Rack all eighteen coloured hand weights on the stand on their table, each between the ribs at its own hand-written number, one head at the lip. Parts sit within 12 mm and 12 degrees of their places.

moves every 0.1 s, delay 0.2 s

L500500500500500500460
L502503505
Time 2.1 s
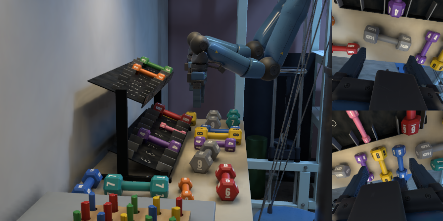C512 R536583774500600500521500598094e611539799 L535583677500600500521500598094e607550700

L505508512
L510515522
L515523532
L518527538
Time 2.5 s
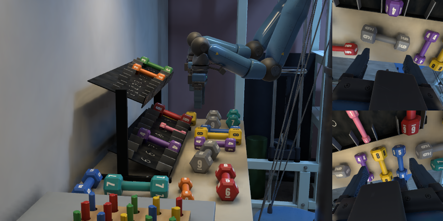C512 R536583774500600500521500598094e611539799 L536586681500600500521500598071e609551702

L519529540
L518530541
L518530541
L519530540
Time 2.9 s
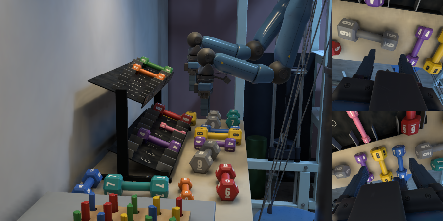C512 R536583774500600500521500598094e611539799 L544598698500600499521501598054e620555708

L519530541501501500500
L518529540
L517528539
L514523532
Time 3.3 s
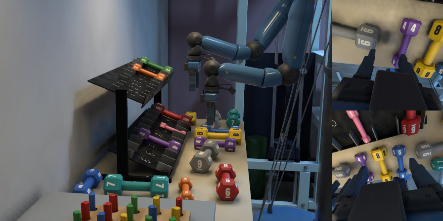C512 R536583774500600500521500598094e611539799 L552612716500600500522500598054e631557711

L511517523
L506509513
L502503505
hold
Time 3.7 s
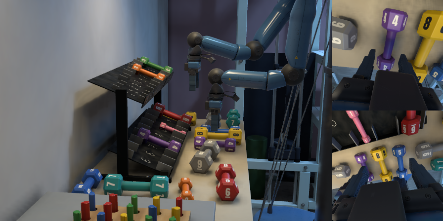C512 R536583774500600500521500598094e611539799 L558621729500600500522500598054e636557712

hold
L500500500
L500507500
L499515500
L499525500
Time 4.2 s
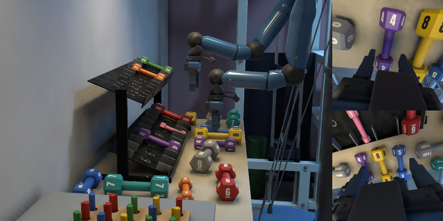C512 R536583774500600500521500598094e611539799 L558622729500600500522500598054e636557712

L500532500
L500532500
L500527500500500500500
L500520500
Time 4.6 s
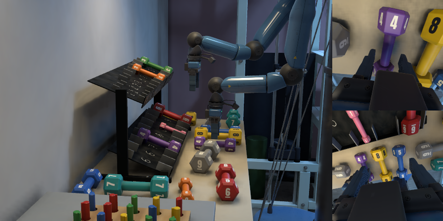C512 R536583774500600500521500598094e611539799 L558632729500600500522500598054e634557712

L500514500
L501508500
hold
hold
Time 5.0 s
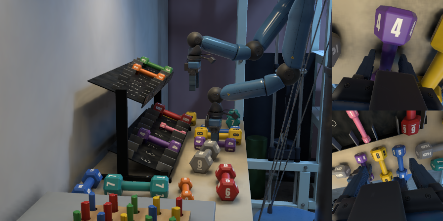C512 R536583774500600500521500598094e611539799 L558642729500600500522500598054e631557713

L500499500500500500460
L500499500500500500460
L500499500500500500460
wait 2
L500500500500500500460
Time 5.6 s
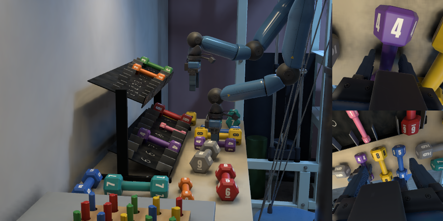C512 R536583774500600500521500598094e611539799 L558643729500600500522500598054e631557713

L500500500500500500471
hold
hold
hold
R505501508500500501500 L500493500
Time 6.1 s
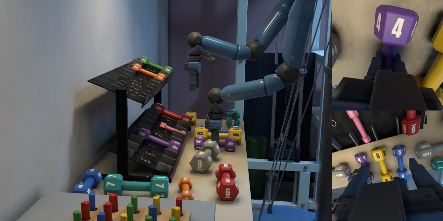C512 R536583774500600500521500598094e611539799 L558643729500600500522500598028e631557713

R511502516500501501500 L500486500
R519503527501502502500 L499473501
R525504537501502503500 L498461502
R529505542501502504500 L496448505500500502500
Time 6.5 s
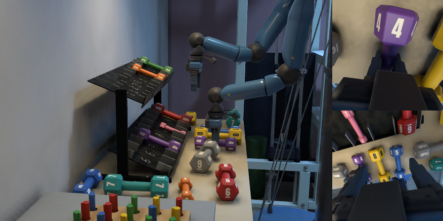C512 R539584779499600500522500598094e614541801 L558641729501600500522500598028e632557713

R530504544501503504500 L494442508501500504500
R530505544501503503500 L490443511501500505500
R529505543501502503500 L488447514501500505500
R528505543501502503500 L485447516502500507500
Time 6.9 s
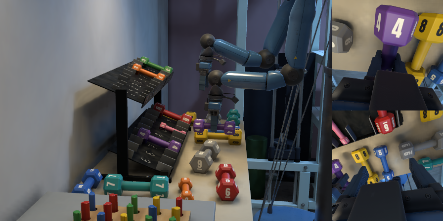C512 R551586798493600502526500597094e629550809 L556620731497600501522500598028e635557712

R529505544501502503500 L485447517502500507500
R530505543502502503500 L484448518501500507500
R530504543502503504500 L483448518501500508500
R529504544502503504500 L481449518502500508500
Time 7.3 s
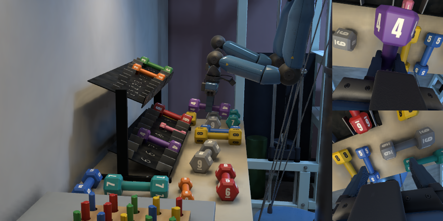C512 R564589817488599503529501596094e645555816 L550600738489599503521500598028e633557713

R530505544501503503500 L479451518502500507500
R529505543501502503500 L475453519502500507500
R528505543502502503500 L472455518501499507500
R529505544502503503500 L469457517501499506500
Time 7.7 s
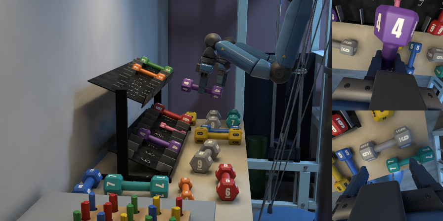C512 R577591836483598505533501594094e660557817 L541580746478598505521500598028e624556717

R529505544502503504500 L467460517501499505500
R529504544502503504500 L463464516501499505500
R529505544502503503500 L460468514501499504500
R527505542502502503500 L457472513501498504500
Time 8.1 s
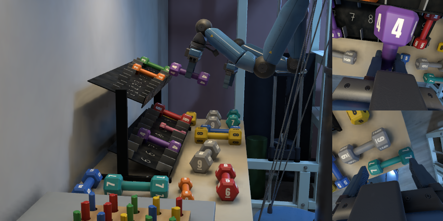C512 R589593855478597507536501593094e669557814 L526564754471596506520500598028e609551724

R525505539502502503500 L456475513501498503500
R521504531502502502500 L455478512501498503500
R515503521 L454479511
R508501510501501501500 L456480510500499502500
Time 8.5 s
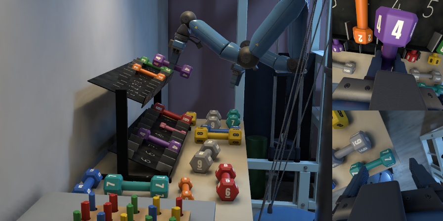C512 R600595873474596510539501592094e670557810 L506556760468594506517500598028e592541730

R503500503 L460481509500498502500
L470484507
R502499500 L481486504
L492489502
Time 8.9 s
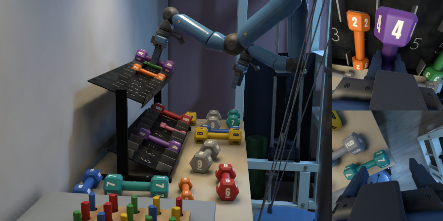C512 R602596877473596512540500592094e669557810 L486551764466594505515500599028e577527735

hold
hold
hold
hold
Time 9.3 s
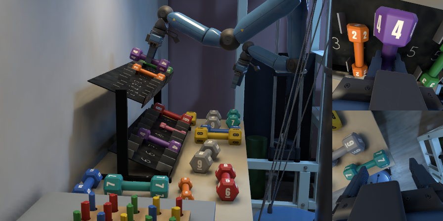C512 R602596877473596512540500591094e669557810 L482550765466594505515500599028e573522736

hold
L503492500
R503498500 L504491500
L505491500
hold
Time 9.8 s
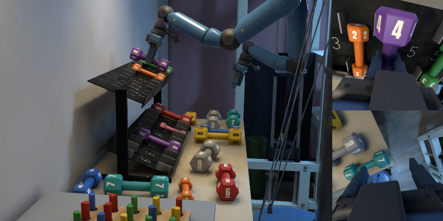C512 R602596877473596512540500591094e669557810 L482550765466594505515500599028e573522736

hold
hold
L500497500
L499503501501499500500
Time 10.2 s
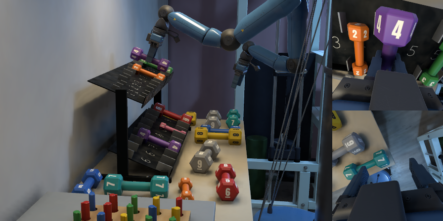C512 R603596877473596512540500592094e669557810 L482549765466594505515500599028e573522736

L499509501
L499512500500500500500
L500510500
L501506500
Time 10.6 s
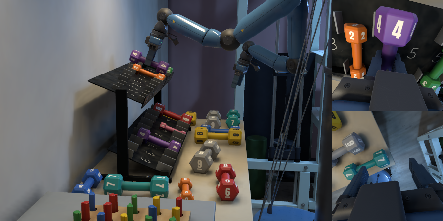C512 R603596877473596512540500591094e669557810 L481554765466594506514499599028e573522736

L501503500
R503499500 L502501500
L502497500
L502496500
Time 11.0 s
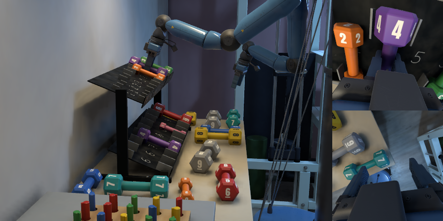C512 R602596877473596512540500591094e669557810 L480561765466594505515500599028e573523736

hold
hold
L501501500500500500517
hold
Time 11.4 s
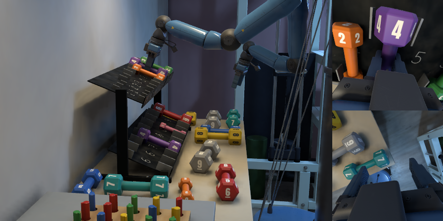C512 R603596877473596512540500592094e669557810 L480561765466594506515499599028e573523736

hold
hold
hold
hold
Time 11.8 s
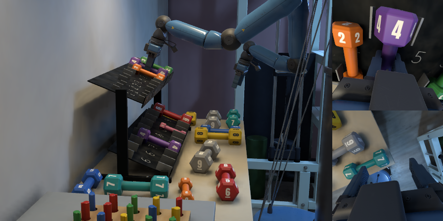C512 R603596877473595512540500592094e669557810 L480561765466594506515499599032e573522735

hold
hold
hold
L500500500
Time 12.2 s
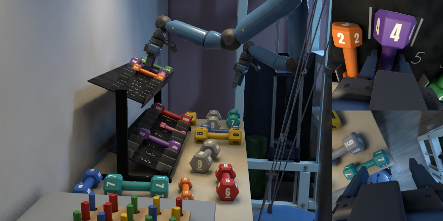C512 R603596877473596512540500591094e669557810 L480561766466594506515499599045e573522736

hold
L501496500
L504490499
L507482499
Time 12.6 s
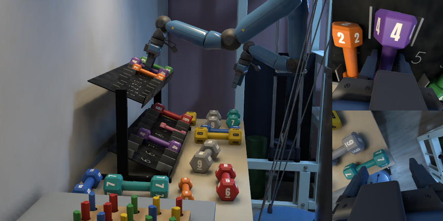C512 R603596877473596512540500592094e669557810 L480561766466594506515499599045e573522736

L509476499
L510477503500500501500
L510483510500500502500
L511489522500500503508
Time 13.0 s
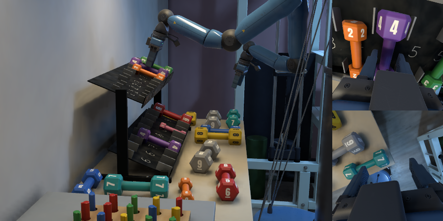C512 R603596877473595512540500592094e669557810 L483553765466594506515499599045e574523736

L514493535500500505500
L517494544500500507500
L518493547501500508500
L518493547501501508500
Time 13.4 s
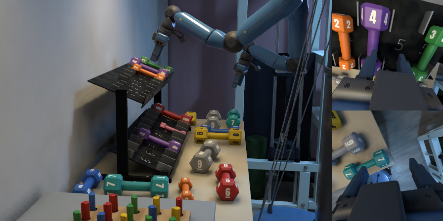C512 R603596877473596512540500591094e669557810 L489548777460592506515500599052e577525740

L517494545501501507500
L514495538501500506500
L510496528501500505500
L506498516
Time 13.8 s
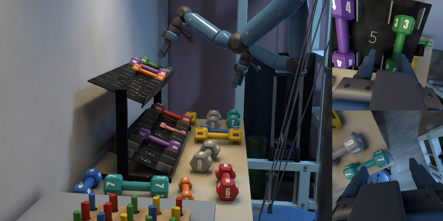C512 R603596877473595512540500591094e669557810 L496545797450586507515501599053e585527750

L502499506
hold
hold
hold
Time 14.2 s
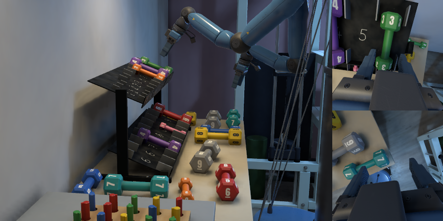C512 R603596877473595512540500592094e669557810 L498545804447584508515501599053e587527753

hold
hold
L500501500
L499502500
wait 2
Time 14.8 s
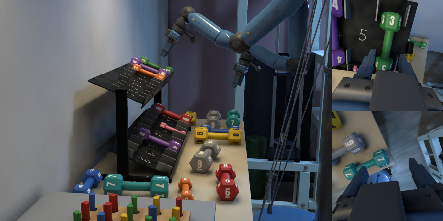C512 R603596877473595512540500591094e669557810 L498545804447585508515500599053e587527753

hold
L497505500
L492512500500500501500
L486520501
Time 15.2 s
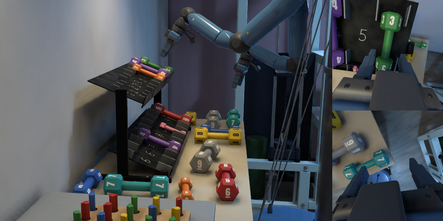C512 R603596877473595512540500592094e669557810 L498545804447585508515500599053e587527753

L483526502501500500500
L483526502
L486522502
L490516502
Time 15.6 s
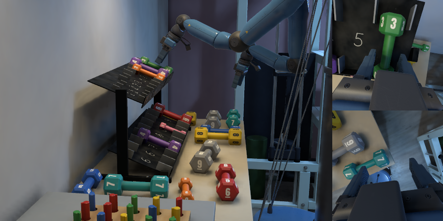C512 R603596877473595512540500591094e669557810 L492555804447584508515500599053e585525753

L493512501
L497506500
hold
hold
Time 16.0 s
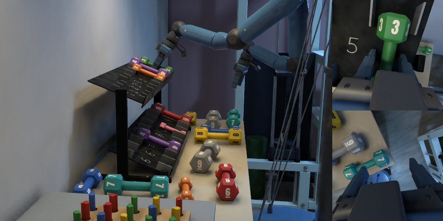C512 R603596877473595512540500591094e669557810 L487562805447584508515500599053e583523753

L500500500500500500460
L500500500500500500460
L500499500500500500460
hold
L500500500500500500460
L500500500500500500467
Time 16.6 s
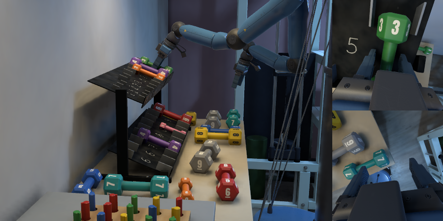C512 R603596877473595512540500592094e669557810 L487562805447584509515500599047e583523753

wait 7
L499500500
hold
hold
L499493500
L499485500
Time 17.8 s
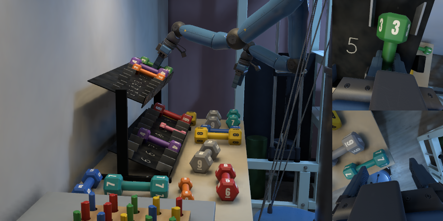C512 R603596877473595512540500591094e669557810 L487562805447584508515500599026e583522753

L502474500
L505465498
L508464488
L507469475
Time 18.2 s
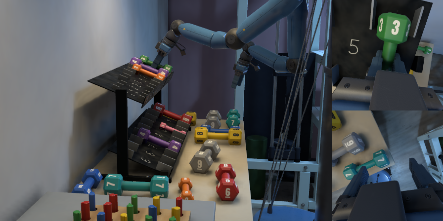C512 R602596877473596512540500592094e669557810 L487559805448585508515500599026e582522753

L503475462
L500480453
L497481449500499501500
L496483447
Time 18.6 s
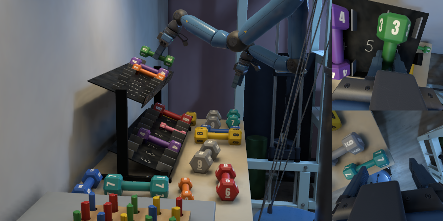C512 R603596877473596512540500591094e669557810 L489547795447585508516500599026e583526749

L497486447
L497489447
L496492447
L494495447
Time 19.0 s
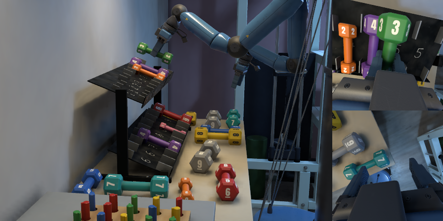C512 R603596877473596512540500592094e669557810 L487542772447585508515500599026e582531738

L492500448
L491504449
L491507453
L492509458
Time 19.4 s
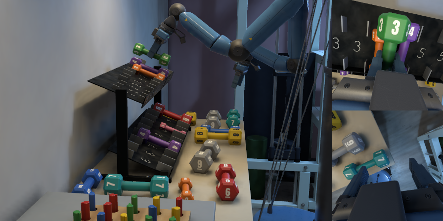C512 R603596877473596512540500592094e669557810 L483543749447585508515500599026e581534727

L493507468
L496504480
L499499491
hold
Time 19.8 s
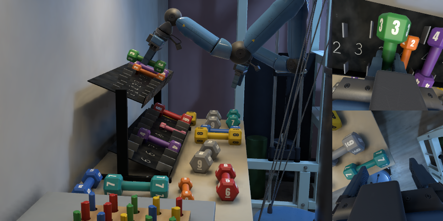C512 R603596877473596512540500592094e669557810 L478549730447585508515500599026e581535718

hold
hold
hold
hold
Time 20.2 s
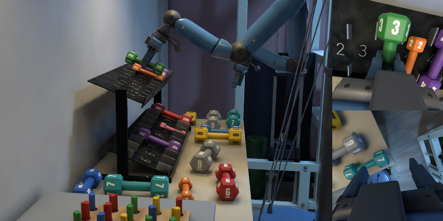C512 R603596877473596512540500591094e669557810 L478550728447585508515500599026e581535717

L503494499
L504493500500500501500
L504493500
hold
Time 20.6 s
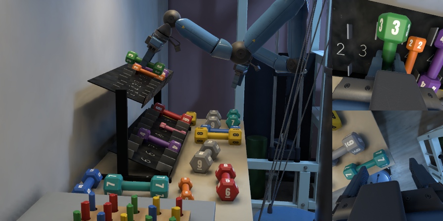C512 R603596877473596512540500592094e669557810 L478550728447584508515500599026e581535717

hold
hold
L501500501
L499506501
L499513501500500500500
